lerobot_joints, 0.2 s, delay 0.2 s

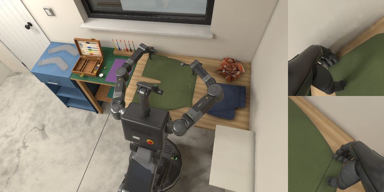R joints 120 34 -111 78 77 -53 49, 704 -189 17, 1 1 -100, 100 5 1, 50, tips 15 14 125, 21 79 125, 4 79 125, -12 81 122, -28 82 110. L joints 105 21 -85 39 73 -58 21, 797 233 16, 0 0 -100, -100 0 0, 50, tips 15 -14 124, 21 -79 125, 4 -79 125, -12 -80 122, -28 -82 109. Torso joints 127. Base. Camera -421 -360 1401, 46 31 -83, 34 -93 -15
{"right_j1.pos": 120.0, "right_j2.pos": 34.1, "right_j3.pos": -110.9, "right_j4.pos": 78.2, "right_j5.pos": 77.4, "right_j6.pos": -52.8, "right_j7.pos": 49.1, "right_grip.pos": 52, "right_thumb_x.pos": 15.3, "right_thumb_y.pos": 14.4, "right_thumb_z.pos": 124.6, "right_index_x.pos": 20.8, "right_index_y.pos": 79.1, "right_index_z.pos": 125.5, "right_middle_x.pos": 4.3, "right_middle_y.pos": 79.3, "right_middle_z.pos": 125.2, "right_ring_x.pos": -12.2, "right_ring_y.pos": 80.5, "right_ring_z.pos": 121.6, "right_little_x.pos": -27.7, "right_little_y.pos": 82.3, "right_little_z.pos": 109.6, "left_j1.pos": 105.2, "left_j2.pos": 21.1, "left_j3.pos": -84.6, "left_j4.pos": 39.1, "left_j5.pos": 73.5, "left_j6.pos": -58.5, "left_j7.pos": 21.1, "left_grip.pos": 52, "left_thumb_x.pos": 15.3, "left_thumb_y.pos": -14.2, "left_thumb_z.pos": 124.1, "left_index_x.pos": 20.8, "left_index_y.pos": -79.3, "left_index_z.pos": 125.4, "left_middle_x.pos": 4.3, "left_middle_y.pos": -79.2, "left_middle_z.pos": 125.2, "left_ring_x.pos": -12.2, "left_ring_y.pos": -79.8, "left_ring_z.pos": 121.5, "left_little_x.pos": -27.7, "left_little_y.pos": -82.1, "left_little_z.pos": 109.1, "t1.pos": 127.1, "forward.pos": 0.0, "left.pos": 0.0, "turn_left.pos": 0.0}

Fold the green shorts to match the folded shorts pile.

{"right_j1.pos": 119.8, "right_j2.pos": 34.0, "right_j3.pos": -111.0, "right_j4.pos": 78.2, "right_j5.pos": 77.4, "right_j6.pos": -52.7, "right_j7.pos": 49.1, "right_grip.pos": 30, "right_thumb_x.pos": 16.3, "right_thumb_y.pos": 32.4, "right_thumb_z.pos": 121.6, "right_index_x.pos": 20.8, "right_index_y.pos": 69.9, "right_index_z.pos": 124.5, "right_middle_x.pos": 4.3, "right_middle_y.pos": 74.2, "right_middle_z.pos": 124.2, "right_ring_x.pos": -12.2, "right_ring_y.pos": 73.5, "right_ring_z.pos": 121.6, "right_little_x.pos": -27.7, "right_little_y.pos": 75.3, "right_little_z.pos": 109.6, "left_j1.pos": 105.2, "left_j2.pos": 20.9, "left_j3.pos": -84.6, "left_j4.pos": 38.8, "left_j5.pos": 73.6, "left_j6.pos": -58.5, "left_j7.pos": 20.9, "left_grip.pos": 29, "left_thumb_x.pos": 16.2, "left_thumb_y.pos": -33.4, "left_thumb_z.pos": 121.1, "left_index_x.pos": 20.8, "left_index_y.pos": -70.0, "left_index_z.pos": 124.4, "left_middle_x.pos": 4.3, "left_middle_y.pos": -74.1, "left_middle_z.pos": 124.1, "left_ring_x.pos": -12.1, "left_ring_y.pos": -73.8, "left_ring_z.pos": 121.5, "left_little_x.pos": -27.7, "left_little_y.pos": -76.1, "left_little_z.pos": 109.1, "t1.pos": 126.6, "forward.pos": 0.0, "left.pos": 0.0, "turn_left.pos": 0.0}
